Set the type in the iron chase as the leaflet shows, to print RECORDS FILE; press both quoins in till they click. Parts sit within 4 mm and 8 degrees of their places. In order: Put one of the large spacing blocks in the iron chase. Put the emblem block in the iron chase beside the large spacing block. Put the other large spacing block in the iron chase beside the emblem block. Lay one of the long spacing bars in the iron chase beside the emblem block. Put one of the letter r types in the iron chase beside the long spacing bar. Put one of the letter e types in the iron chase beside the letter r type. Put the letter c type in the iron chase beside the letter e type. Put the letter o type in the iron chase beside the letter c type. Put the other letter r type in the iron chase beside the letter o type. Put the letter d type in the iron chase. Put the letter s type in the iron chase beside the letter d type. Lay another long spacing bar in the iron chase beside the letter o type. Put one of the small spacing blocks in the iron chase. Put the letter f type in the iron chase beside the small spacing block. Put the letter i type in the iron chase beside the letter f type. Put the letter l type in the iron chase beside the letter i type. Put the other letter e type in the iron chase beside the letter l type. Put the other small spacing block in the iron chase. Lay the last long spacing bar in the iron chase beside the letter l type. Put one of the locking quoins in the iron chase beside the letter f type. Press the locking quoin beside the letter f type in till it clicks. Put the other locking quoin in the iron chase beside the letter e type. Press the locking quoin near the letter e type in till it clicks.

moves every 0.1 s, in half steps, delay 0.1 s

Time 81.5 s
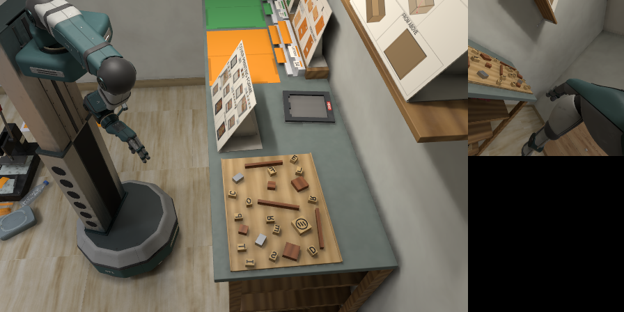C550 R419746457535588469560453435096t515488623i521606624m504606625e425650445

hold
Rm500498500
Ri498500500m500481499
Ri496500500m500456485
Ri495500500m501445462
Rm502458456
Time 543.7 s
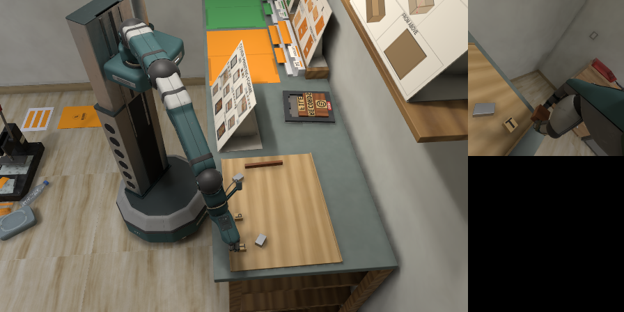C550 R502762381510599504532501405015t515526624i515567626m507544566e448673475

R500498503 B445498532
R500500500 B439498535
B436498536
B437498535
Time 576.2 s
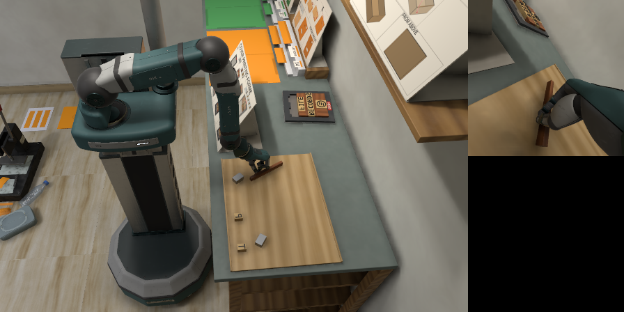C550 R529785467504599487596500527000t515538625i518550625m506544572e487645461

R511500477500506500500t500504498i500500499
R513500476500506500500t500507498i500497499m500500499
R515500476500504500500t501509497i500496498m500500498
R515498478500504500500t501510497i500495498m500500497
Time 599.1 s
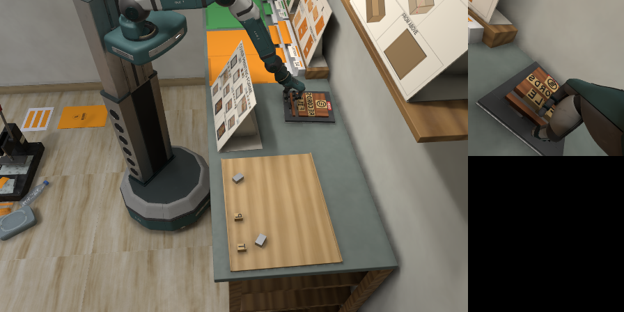C550 R573778565500600499600500496014t513514624i520546621m506540564e496652565

Rt500499500i499493495
Ri499495495
Ri499496495
Ri499497496
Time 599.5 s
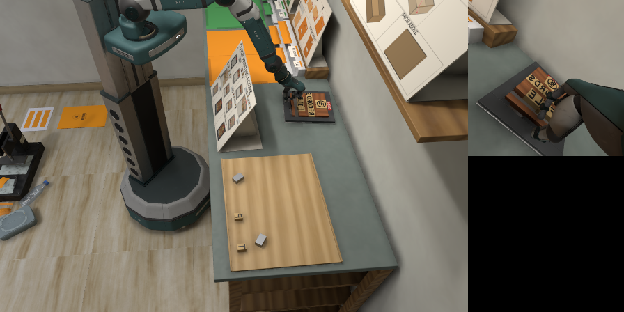C550 R573778565500600499600500496011t513513624i519537613m506540564e496652565

Ri500497496
Ri500497496
Ri500498496
Ri500498496
R506502509501500498500i500499496
R516504525503500500500i500499496
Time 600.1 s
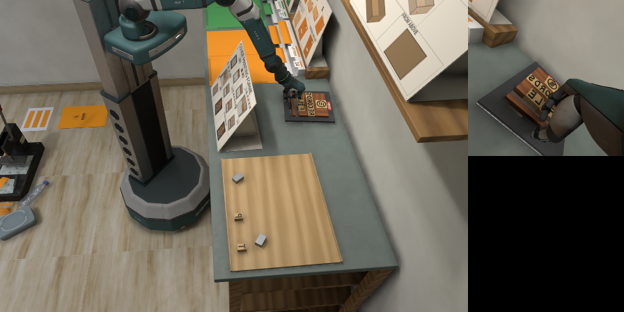C550 R573778565500600499600500496008t513513624i519532606m506540564e496652565

R523504535506500499500i500499496
R525504539506500499500i500499495
R519504532i500499495
R508500516503500500500i500499495
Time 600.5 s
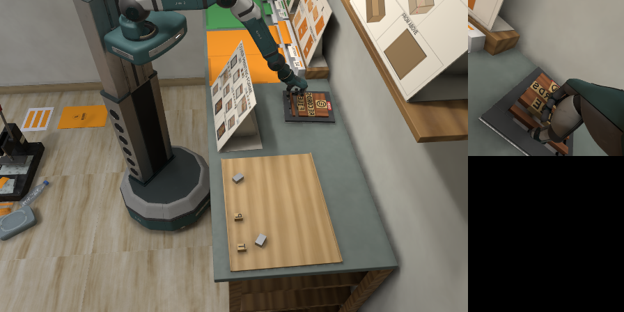C550 R577779572500600502600500496008t513512624i519531600m506540564e497655568

Ri500499495
R500500500i500499495
Ri500500495
R499504502i500500495
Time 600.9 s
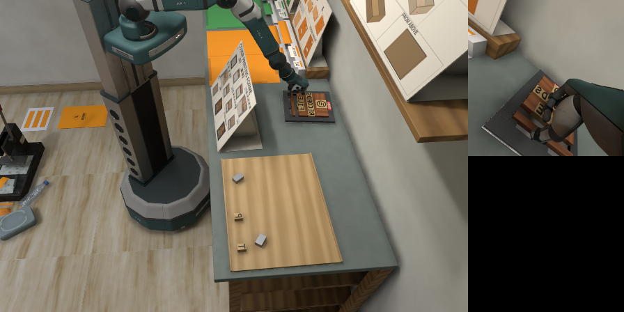C550 R579779574500600503600500496007t513512624i519529594m506540564e497656569

R498510503i500500495
R498514503i500500495
R500512503i500501495
R502510501i500501495
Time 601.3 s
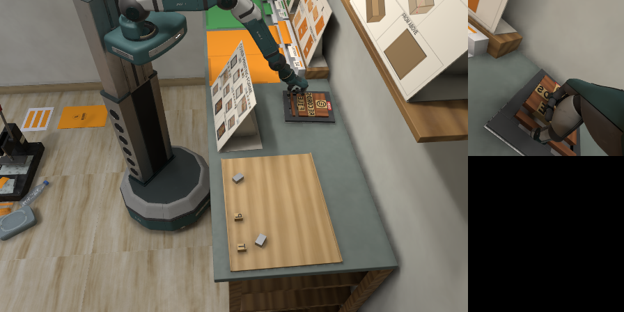C550 R578781574500600503600500496007t513512624i519529587m506540564e497658570

R500508500i500501495
R503506500i500501495
R508504499i500502495
R511504498i500502496
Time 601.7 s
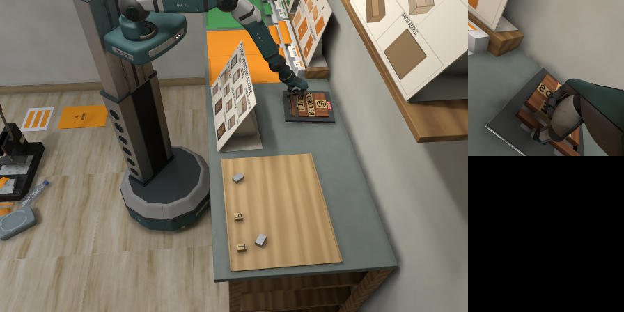C550 R579783574500600503600500496008t513512624i519531580m506540564e497660570

R510506497i500502496
R510504497i500502496
R510504497i500502496
R511502496i501502496
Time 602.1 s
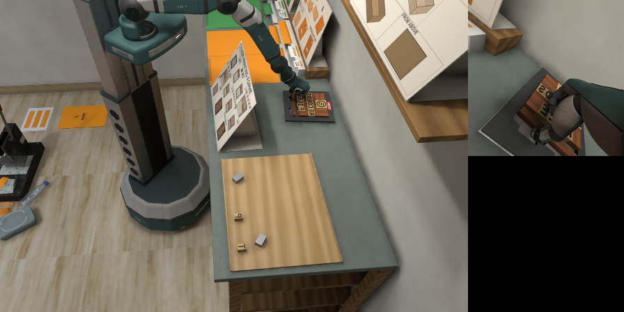C550 R581784574500600503600500496009t513512624i519533575m506540564e497662570

R509502494i501502496
R507500490t499500499i501503496
R505500486497500500500t495501498i500503496
R504500485t495499499i500503497
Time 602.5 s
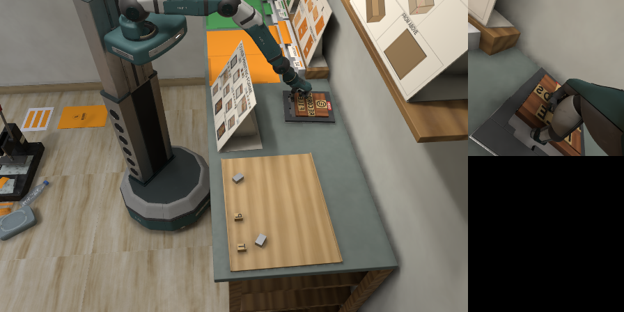C550 R583785573500600503600500496011t513512624i520536569m506540564e497664569

R504500485t497501499i500503497
R503500487t499503499i501503497
Rt500503499i501503497
hold
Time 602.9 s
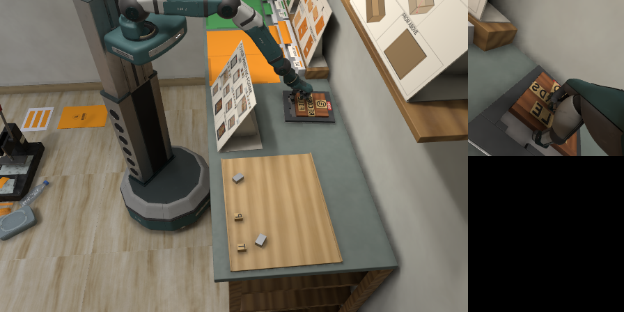C550 R584785570500600501600500496014t509511623i520540565m506540564e497665568

hold
R497496500t499503500
R493490500
R492466501
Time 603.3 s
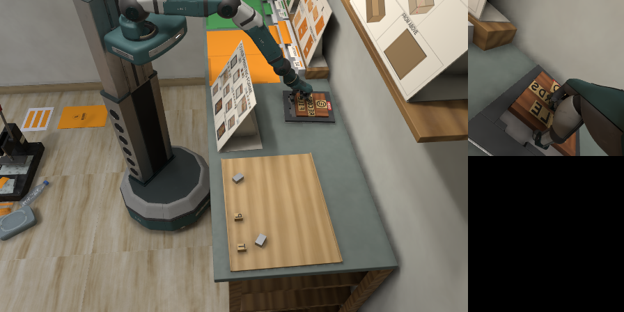C550 R583784570500600501600500496014t508512622i521542563m506540564e497665568

R493446500t500501500
R496458499
R497484500
hold
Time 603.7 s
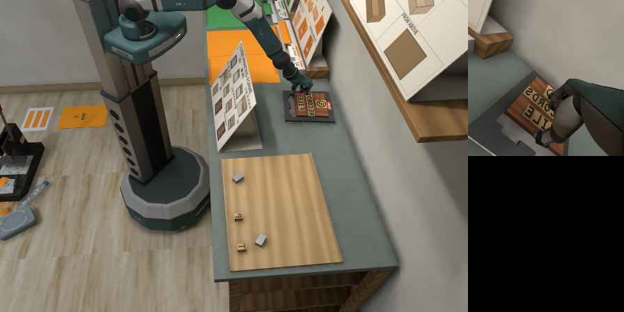C550 R582776570500600501600500496013t508514622i521542563m506540564e497656568

hold
R491488468496500499500t507500502i500495512m501503511
R484474435492500501500t507497502i500501541
R481466423490500500500t506501501i495531559m500503507
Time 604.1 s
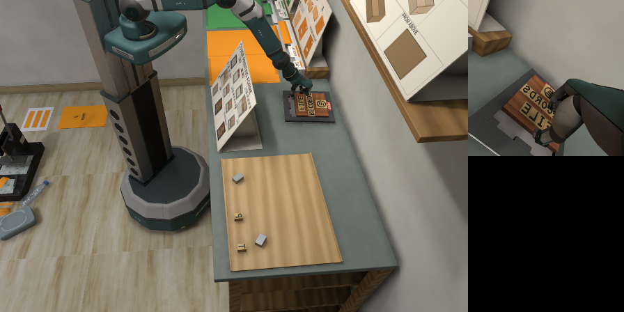C550 R581774565500600499600500496011t512513623i521538570m506541569e497654566

R480470427490500500500t502506501i493538547m500502502
R487482455t500506500m500501501
Rt500505500
R501500496499500502500t500494500i500501500
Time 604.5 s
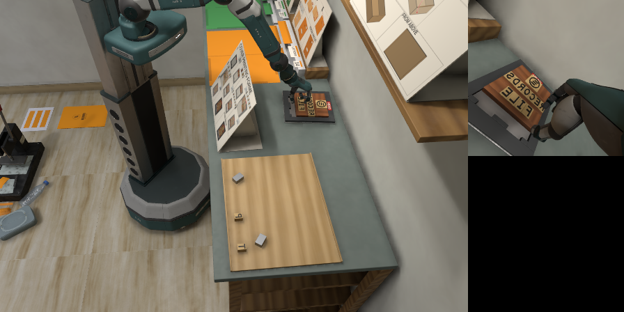C550 R578769553500600494600499496026t515517624i515573626m506544574e495648560

Rt501498500i501495499m500500498
Rt500499500i500500499m499500500
Rt500505500i500502500
R503496500m500500501
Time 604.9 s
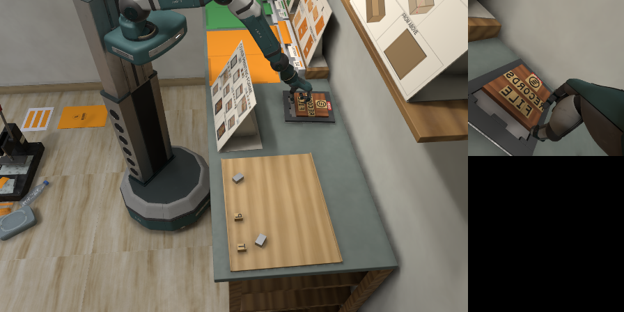C550 R578769553500600494600500496027t515515624i516571625m506544574e495648560

R528486496
R555476494
R568474494
R565474494
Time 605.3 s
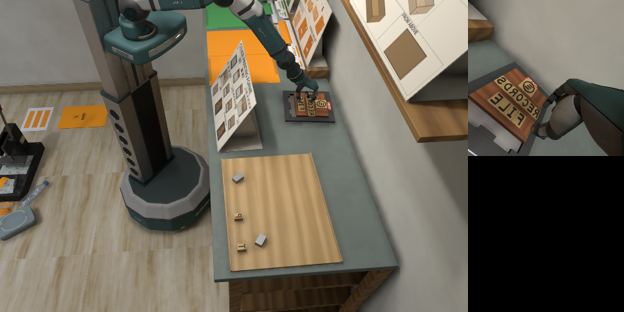C550 R586766552500600494600500496025t515519625i516574625m506544574e495650560

R541482496
hold
hold
hold
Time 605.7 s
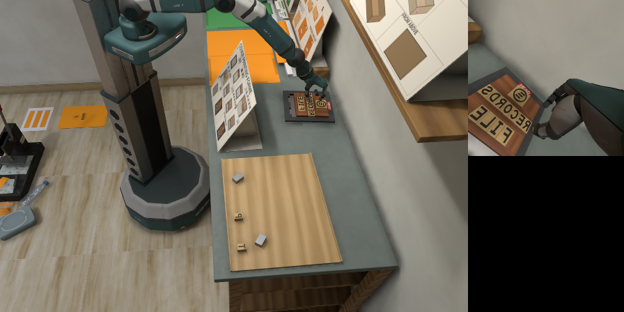C550 R593763551500600494600500496025t515519625i516574625m506544574e496655560

B500500498
B500500490
B500500478
R500500497500500500500 B500500466
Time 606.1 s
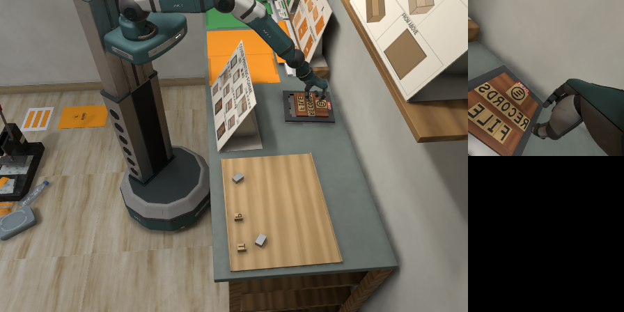C550 R592763548500600494600500494025t515519625i516574625m506544574e496655559

R500500497 B500500455
R499500497 B500500446
B500500438
B500500431
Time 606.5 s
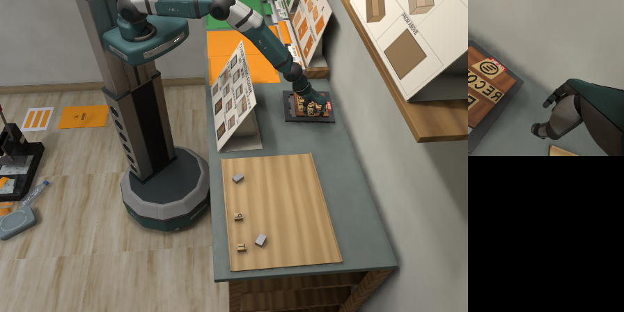C550 R586763521499600494598500480025t515519625i516574625m506544574e493655547

R498500499 B500500426
B500500423
R498498499 B500500421
B500500421
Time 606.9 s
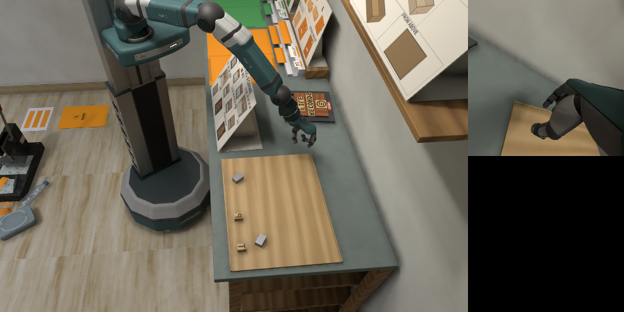C550 R568763480497600494591500459025t515519625i516574625m506544574e484655527

B500500424
B500500428
R500500500 B500500433
B500500440
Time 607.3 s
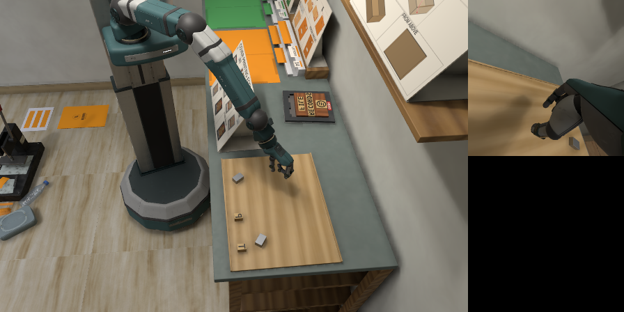C550 R542763445496600495580500440025t515519625i516574625m506544574e470654509

B500500449
B500500459
R500500502 B500500470
R502500502 B500500481
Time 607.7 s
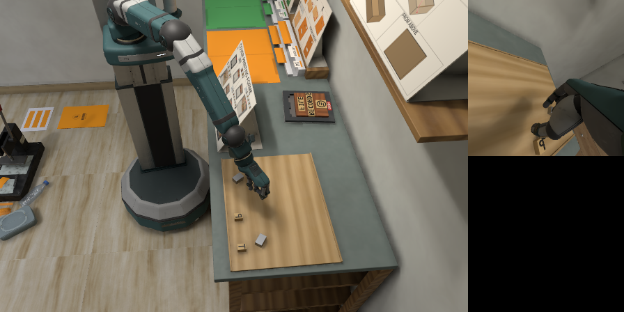C550 R521763426496600496570500429025t515519625i516574625m506544574e458654499

B500500492
R502498502
hold
hold
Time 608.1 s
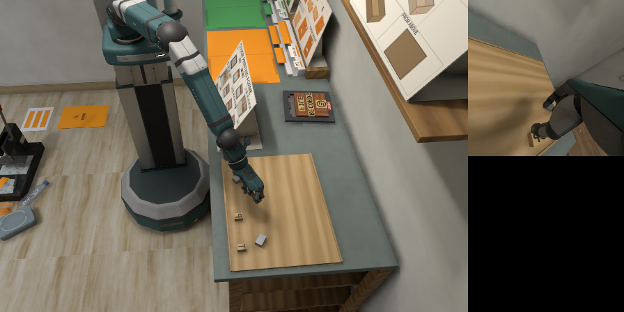C550 R518763424496600496568500427025t515519625i516574625m506544574e455654497

hold
R487512540502502498500t500502500i500499500
R474522582503504496500t500506499i500495499m500500499
R468526601505504495500t500501500i499500500m500499500
R468526601505504495500m500500501
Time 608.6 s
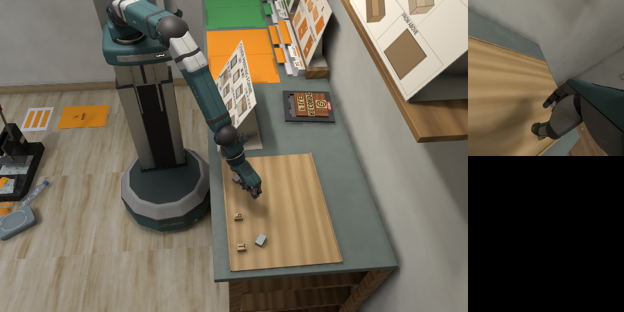C550 R516765432498600497568500426022t515521624i516572625m506544574e456649499

R468528599505504495500m500500501
R472530594505504495500
R479536573505502495500
R486540546
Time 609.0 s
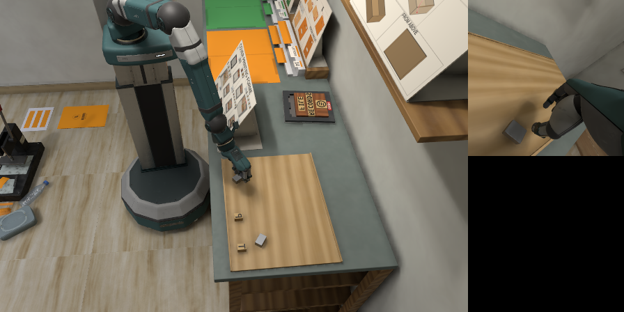C550 R509771453502600501566499425023t515521625i515573625m506544575e458642503

R493528521
hold
R500500502
hold
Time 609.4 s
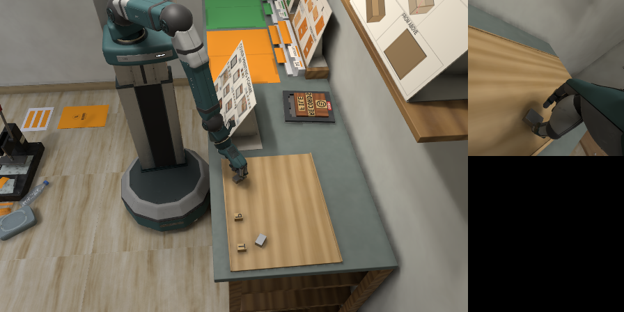C550 R507777459503600502565500424023t515520625i515573625m506544575e459644504

hold
hold
hold
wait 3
R500512500
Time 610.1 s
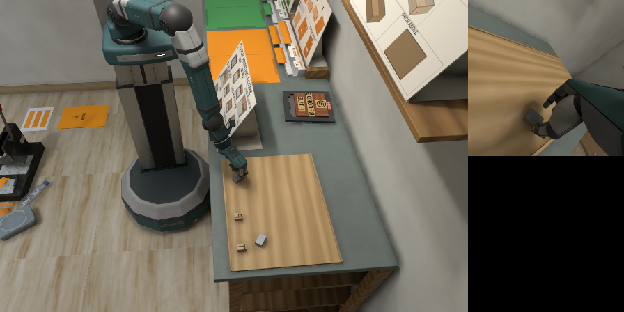C550 R507777460503600502565500424023t515520625i515573625m506544575e459644504

R500524500
R502530500
R502528500
R500516500
